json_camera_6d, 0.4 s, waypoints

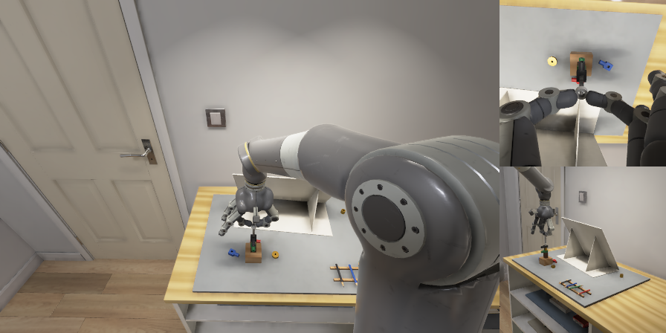R 12 196 709, -2 80 59, -100 -3 1, 11, tips 0 -20 158, 30 102 173, 0 14 160, -30 100 174. Base. Camera 1574, 0 -81 -59
{"arm": {"position": [0.012, 0.196, 0.709], "rotation": [-0.021, 0.593, -0.805, -1.000, -0.027, 0.006], "gripper": 0.011, "thumb": [0.000, -0.020, 0.158], "index": [0.030, 0.102, 0.173], "middle": [0.000, 0.014, 0.160], "ring": [-0.030, 0.100, 0.174]}, "base": [0.000, 0.000, 0.000]}

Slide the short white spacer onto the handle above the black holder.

{"arm": {"position": [0.012, 0.214, 0.722], "rotation": [-0.020, 0.594, -0.804, -1.000, -0.027, 0.005], "gripper": 0.000, "thumb": [0.000, -0.017, 0.156], "index": [0.030, 0.101, 0.173], "middle": [0.000, 0.009, 0.157], "ring": [-0.030, 0.100, 0.174]}, "base": [0.000, 0.000, 0.000]}
